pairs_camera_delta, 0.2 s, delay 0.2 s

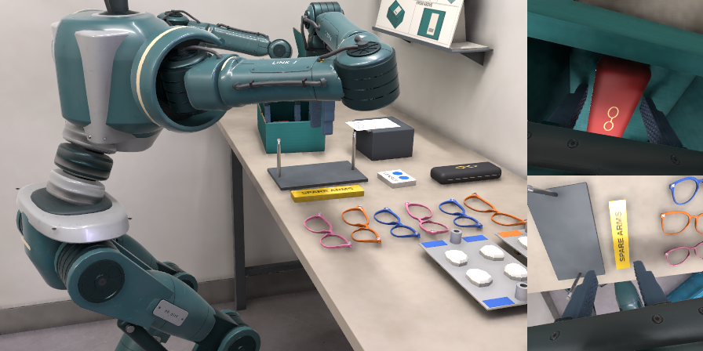R 117 -102 1180, 1 94 35, 32 33 -89, 48. L 53 -132 1615, 4 99 15, 100 -5 8, 69. Base. Camera 484, -1 -93 -36

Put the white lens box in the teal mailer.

R: position x=+43 y=-3 z=+16 rotation rx=+0.0 ry=+0.2 rz=+0.1 grip=+40 | L: position x=-2 y=-40 z=-15 rotation rx=+0.0 ry=-0.1 rz=+0.0 | base forward=+0 left=+0 turn_left=+0.0
